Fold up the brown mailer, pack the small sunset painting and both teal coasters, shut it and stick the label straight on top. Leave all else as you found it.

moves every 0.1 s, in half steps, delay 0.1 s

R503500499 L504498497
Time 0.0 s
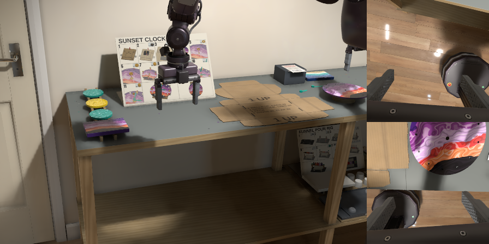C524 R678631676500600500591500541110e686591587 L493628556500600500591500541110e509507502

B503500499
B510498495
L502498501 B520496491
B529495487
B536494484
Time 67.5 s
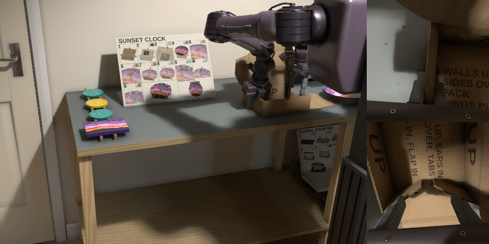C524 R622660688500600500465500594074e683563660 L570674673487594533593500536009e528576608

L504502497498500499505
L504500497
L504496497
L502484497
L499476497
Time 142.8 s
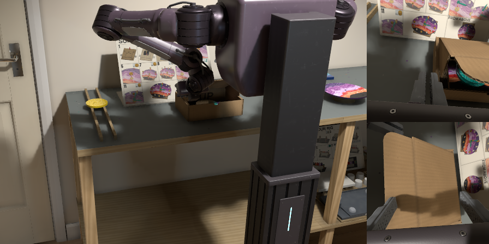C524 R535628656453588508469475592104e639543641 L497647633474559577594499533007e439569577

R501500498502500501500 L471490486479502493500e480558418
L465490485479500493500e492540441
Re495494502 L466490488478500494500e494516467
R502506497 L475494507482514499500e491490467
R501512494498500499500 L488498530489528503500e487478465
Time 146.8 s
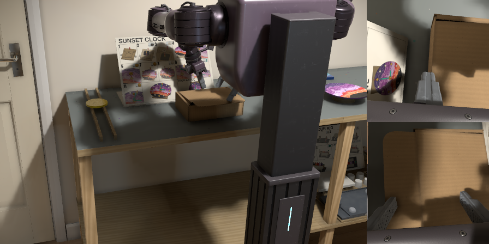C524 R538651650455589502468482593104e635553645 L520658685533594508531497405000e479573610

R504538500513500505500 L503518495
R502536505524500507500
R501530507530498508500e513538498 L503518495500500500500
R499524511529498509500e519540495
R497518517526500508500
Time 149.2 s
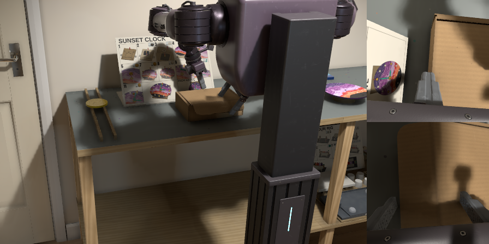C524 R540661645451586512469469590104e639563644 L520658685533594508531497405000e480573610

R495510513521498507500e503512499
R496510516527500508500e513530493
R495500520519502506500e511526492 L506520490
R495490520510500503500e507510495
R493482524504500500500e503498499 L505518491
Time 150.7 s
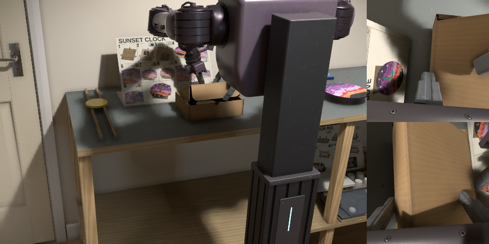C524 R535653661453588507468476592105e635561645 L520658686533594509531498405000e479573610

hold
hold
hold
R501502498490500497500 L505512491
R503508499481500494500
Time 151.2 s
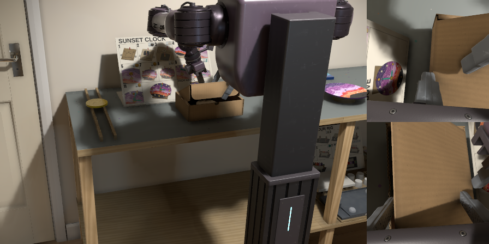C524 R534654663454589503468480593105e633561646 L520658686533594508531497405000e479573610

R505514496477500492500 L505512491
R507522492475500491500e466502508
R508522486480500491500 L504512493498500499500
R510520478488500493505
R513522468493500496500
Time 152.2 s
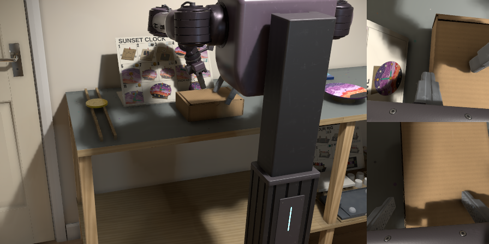C524 R537658656457590494467490594110e633563646 L520658686533594508531497405000e479573610

R499442493 L500450496
R499478493
R497498496500500500500
hold
hold
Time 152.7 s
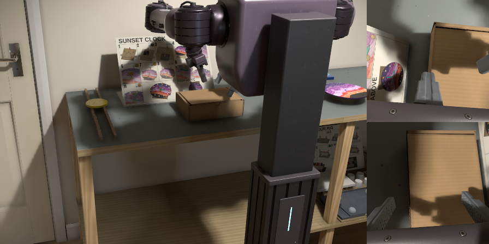C524 R537648655456590498467486593110e637558645 L521651685533594508531497405000e477569610

hold
hold
R500498496 L499498493
R500498496 L499498493
R500498496 L501498494
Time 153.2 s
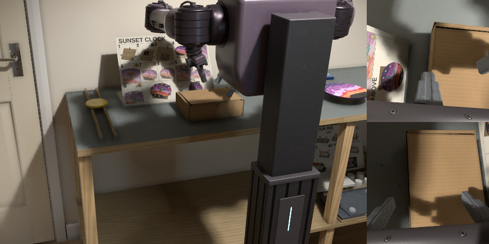C524 R537649655456590498467486593110e637559645 L521651685533594508531497405000e477570610

hold
hold
R499500497
R518496513505500498460 L494496490
R553490537513504498460e539486483 L488490480502500501500
R576486552517506498460e554484473 L485486473503498502500
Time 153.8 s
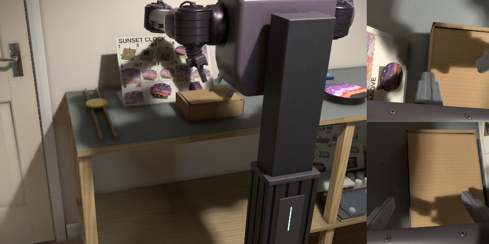C524 R539648656456590499467485593110e638558644 L521650685533594508531497405000e476569609

R582484558520506497500e559490469 L485484469
R584486559521506496460e555496467 L484484471502500501500
R581486559520506497461e552498465 L483486472503500499500
R581486559520506497500e548500463 L483488472503500499500
R581484559520506497500 L482488474502500501500e475490484
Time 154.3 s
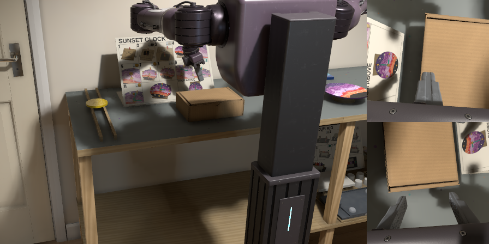C524 R561644672459589518472469591070e655555634 L517647678532594510532499405000e464569603

R581484557520506497500 L483486472502500501500
R582484558520506497500 L483484472
R581486559521506496500 L483486472502498501500
R580490561521506496500 L483486472503498502500
R578496562520506497500e517506478 L483486472
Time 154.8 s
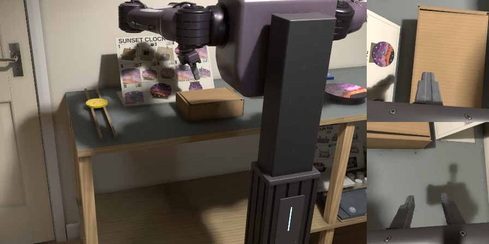C524 R584641689462585537476452585044e669558622 L512643671531594513533502406000e455567597

R576502565520506497500 L482486474503500499500
R574506569520506497500 L482486474
R573512566518506496500 L483486472502500501500
R573510566520506497500 L485486473
R573510566519506499500 L485486473502500501500
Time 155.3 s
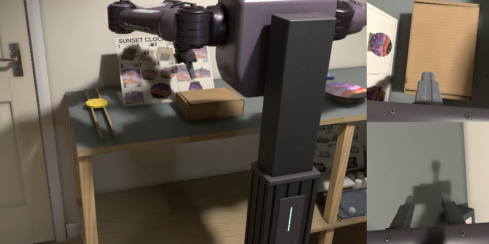C524 R605642709467578554479439576044e673560616 L508639664531594515533504406000e448566590

R575510567519506499500 L483486472
R572510568520506497500 L483486472503500499500
R570510567518506496500 L482486474503498499500
R571510565518506496500 L482486474502498501500
R573510566520506497500 L483486472502500501500
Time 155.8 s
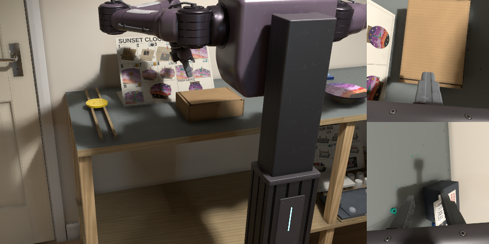C524 R626646728471567568481426565044e672563618 L504636657530594517534506406000e442565583

R573510566520506497500 L483486472502500501500
R555506549515504497500 L487490479502500501500
R523500520507502499500 L493494487
L498498495
hold
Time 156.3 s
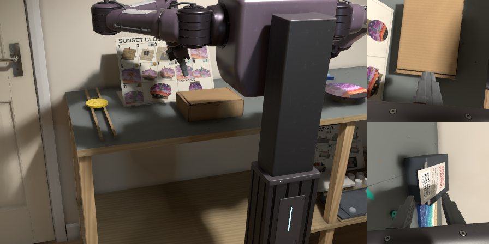C524 R642649743475558578482418555044e667568624 L501633652529594519534508406000e439565577

hold
hold
R498498499
L498500499
R498496499 L497500501
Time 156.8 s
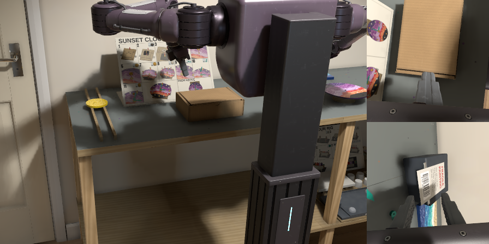C524 R642648743475558578482418555044e667568624 L501633652529594519534508406000e439565578

hold
L499498497
hold
R497500498
R495510504
R490522513
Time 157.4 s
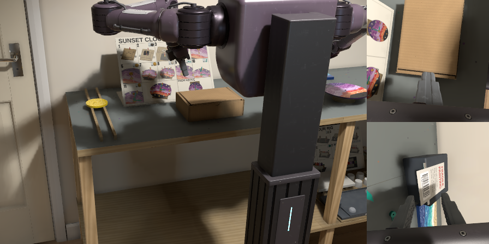C524 R642649744475558578482418555044e667568624 L501633652529594519534508406000e439565578

R487526518
R487524523500498500500
R490514526
R488504525
R491498516
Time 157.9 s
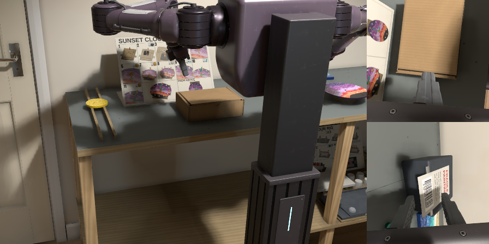C524 R639655751474558577482418555044e659573631 L501633652529594519534508406000e439565578

hold
hold
R500496496503500499478
hold
R499498497500500500500
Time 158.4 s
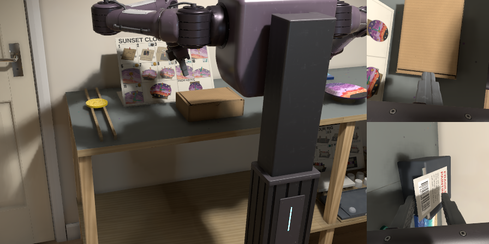C524 R638655752475557578482418554044e657574633 L501633652529594519534508406000e439565578

hold
hold
hold
R498496495500500500478
hold
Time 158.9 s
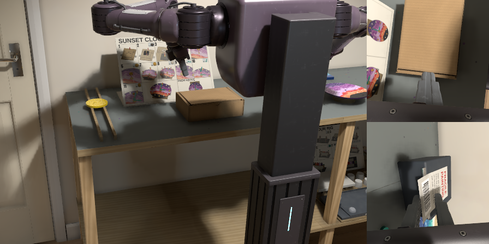C524 R638655752474557578482418554015e657574633 L500633652529594519534508406000e439565578

hold
hold
hold
hold
R498484499
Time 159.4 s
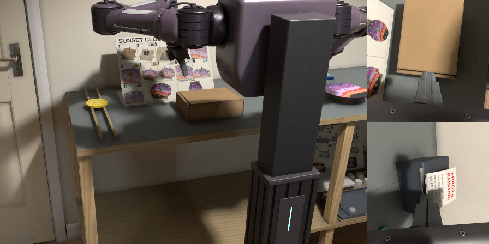C524 R638654753474556578482417554000e657574633 L500633652529594519534508406000e439565578

R498462503
R494446510e494474510
R494448510
R490448513
R493452512
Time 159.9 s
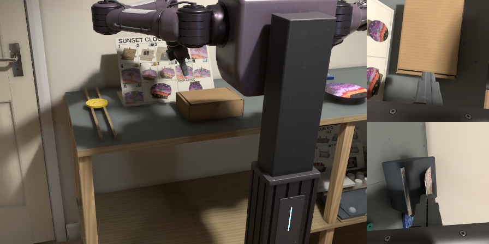C524 R637644755474557578482418554000e658569633 L501633652529594519534508406000e439564578

R493450512
R489452503
R463466472
R436482439
R423488425
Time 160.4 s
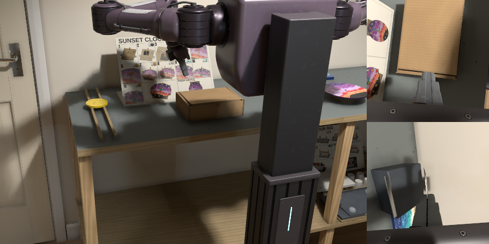C524 R631634754474558578482418555000e660563631 L501633653529594519534508406000e439564578

R420488423e524488474
R419490424e515490481
R420492425e512496486
R421492424e509496489
R421490424e504496497
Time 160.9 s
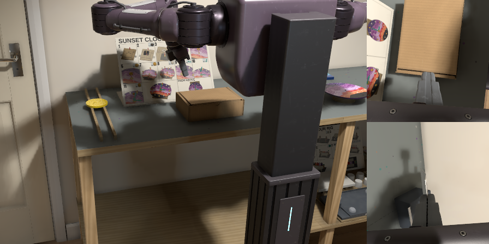C524 R609631733475557578482418554000e669561622 L500633652529594519534508406000e439564578

R421490424
R421492424
R420492425
R420494425
R420498425
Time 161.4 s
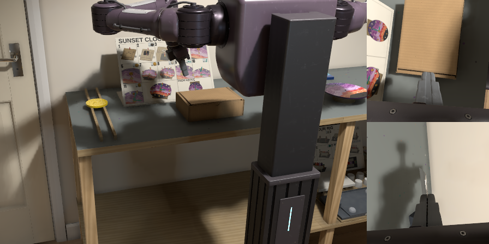C524 R588629712475557578482418554000e669560621 L500633652529594519534508406000e439564578

R423502425e468494537
R420502425e457494544
R420502425e448498551
R421504424e438506553
R423504425e427512553
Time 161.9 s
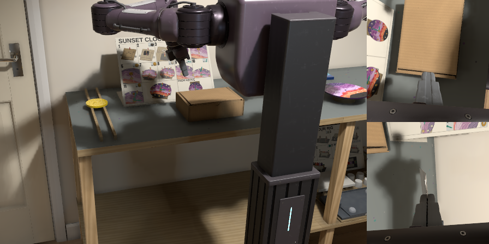C524 R566630691475557578482418554000e660560631 L500633652529594519534508406000e439564578

R423506425e413526557
R423506425e399546553
R430504433e396564542
R438504440e382554535
R441504442497498501500e362482533
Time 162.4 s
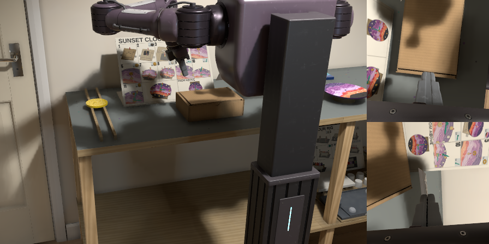C524 R545632672474557578482418554000e636570645 L500633652529594519534508406000e439564578

R458500456e357392525
R480498475502504497500e381386504 Le498496503
R486498480e411426491
R481500476e425448486
R480502475e430460481
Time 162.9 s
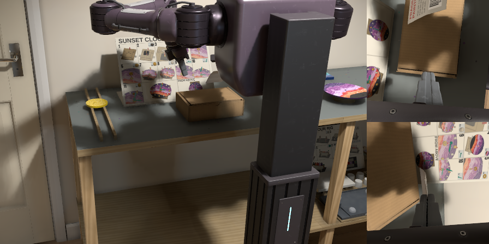C524 R535632662474557578481418554000e598550647 L500633652529594519534508406000e439564578

R481500478e442470481
R490500485e472480489
hold
hold
hold
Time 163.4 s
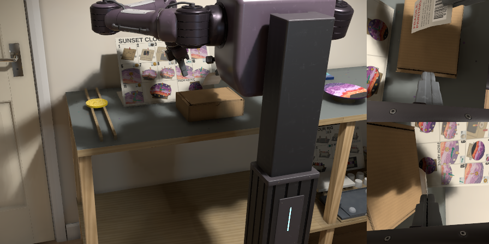C524 R532633659475558578481418554000e590545644 L500633652529594519534508406000e439564578

hold
hold
hold
R505500496
hold
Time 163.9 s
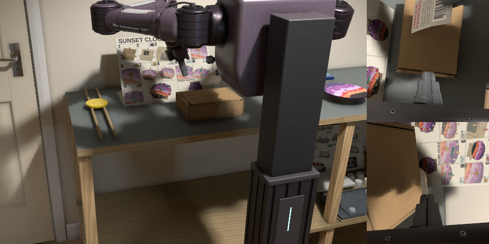C524 R532633659475558578481418555000e590545644 L500633652529594519534508406000e439564578

hold
R501502498 L504500500
R490516497e482502495 L516508516
R481534496e459500486 L528516532498502499500
R480542495e451500481 L531518538497502498500
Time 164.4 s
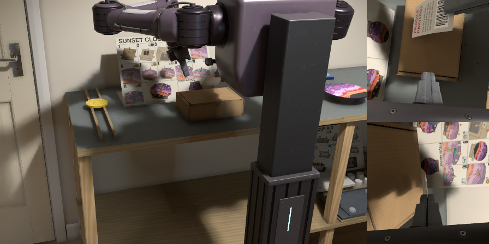C524 R531636659475558578481418555000e588546644 L502635655530594518534508406000e440564580

R485542494e453508482 L533518539496502500500
R492542489e463522488 L534516537496502500500
R503544483e473534494 L536516538497502498500
R508544482 L534518537497502498500
R508542482e492544502 L535520536
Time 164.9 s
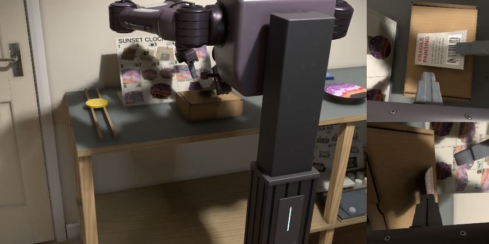C524 R528648657475558578481418554000e576550639 L511640666531594513532503405000e450566593

R506530485e498536503 L540530527
R506516490 L547540519500500500500
R505510491 L549544514
R503510490 L547544510
L528534507
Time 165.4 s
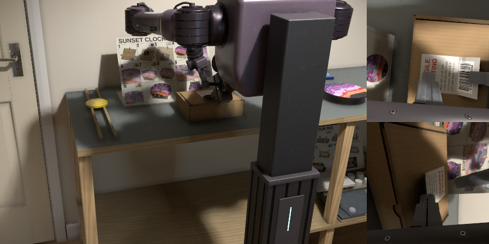C524 R529655654474557578482418554000e574558639 L522650673532594512531502405000e462571601

L509524500
L501518498
L499518497
L499518497
L501518498
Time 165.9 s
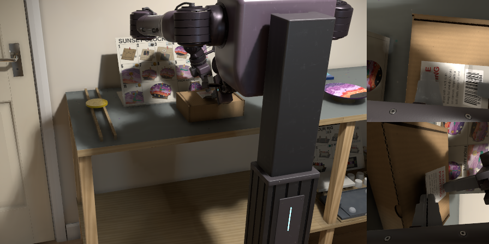C524 R529655654474557578482418554000e574559639 L524658674532594512531502405000e465575603

L501514498
hold
hold
R503500499500500500500
R503498499
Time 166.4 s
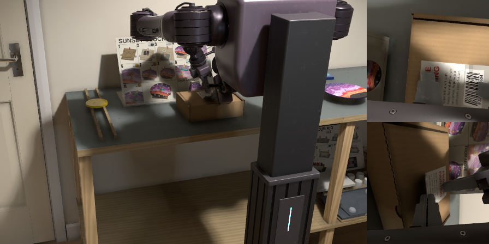C524 R529656654474557578482418554000e574559639 L524658674532594513531502405000e465575603

hold
hold
R503500499
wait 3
R503500499500500500514
hold
hold
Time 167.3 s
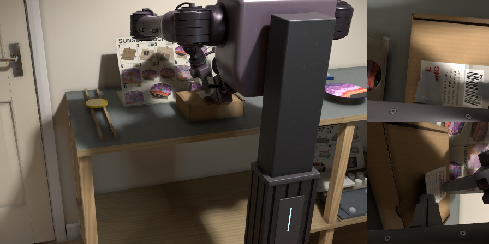C524 R529656654474557578482418554000e574559639 L524658674532594513531502405000e465575603

hold
R507498492497500501500
R520492465491498504500
R532492440484498507500e508482502
R534502452479498513500e527472513
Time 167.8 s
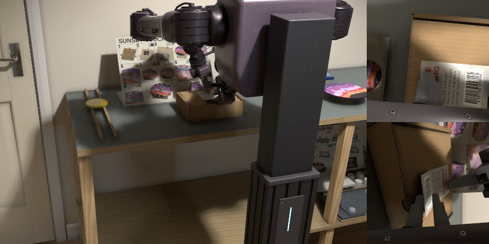C524 R531655649472560575483420558014e575559640 L524658674532594513531502405000e465575603

R532516472475496516500e561462525
R530522483474496518500
R528520483474496518500e566444514
R521516487475496516500e563452510
R516514488479496513500e581480516
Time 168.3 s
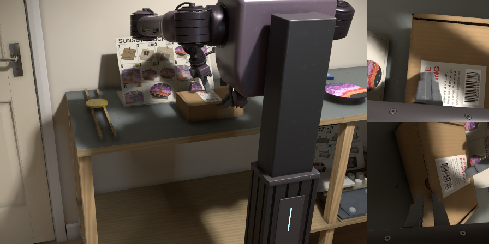C524 R539660642461571559492434574014e588549644 L524658674532594513531502405000e465575603

R513514489481496513500e630530525
R513522498481496513500e668574519
R514534515483496514500e653578501
R511530518489496512500e589550493 L506512490
R502514508 L511512476501500498500
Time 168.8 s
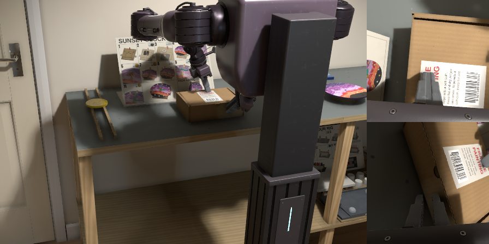C524 R543666642451575545497447585014e622559648 L524658674532594513532502405000e465575603

L515512465500502496500
R499500502500500500500 L515514458498502495500
L516514456498502495500
L519514453497502494500
L520514456
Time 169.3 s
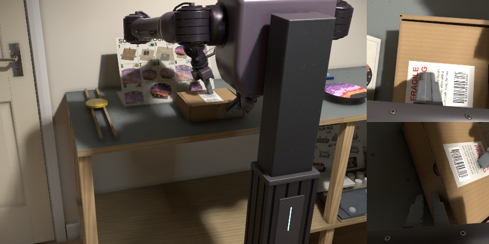C524 R543667642449575543497448586014e626561648 L527658668535592515532504405000e460577599

L519512458497502496500
L517512457498502495500
L517512457498500495500
L516512459498500495500
L519512458497502494500
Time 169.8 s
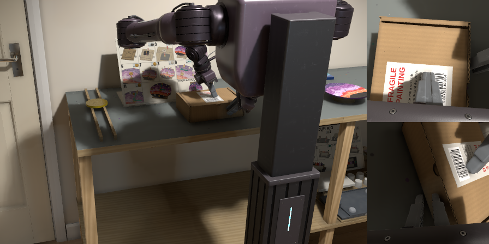C524 R543667642449574543497448585014e626561648 L531658659539591517532504405000e455580594

L516512459
L518512455497502496500
L516512463497502496500
hold
hold
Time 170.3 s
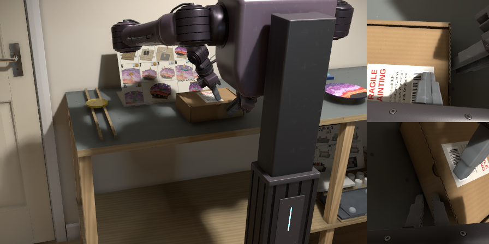C524 R543667642449574543497448585014e626561648 L534658652542589518532504405000e452582590

hold
R502496501500500500508 L501504489496500500510
R519466499497502498500e560496483 L486472483497498501500e502502501
R537434500492502498529e616492462 L463436479501494503535e467464477
R549424511486502497500e628490444 L440426473503488504500e450448458
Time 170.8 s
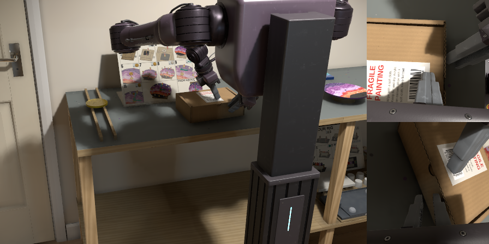C524 R546662643450576542497450587024e632560646 L532654650541590517533502406000e451582589

R551430528480504495534e610490438 L423438466504482505540e447460443
R551436540476506493500e584494444 L413452467503480506540
R549438544475506491531 L411458471503480506540
R551438545475504491500 L413458472503480506540
R549436544474504492531 L413458467503482506540
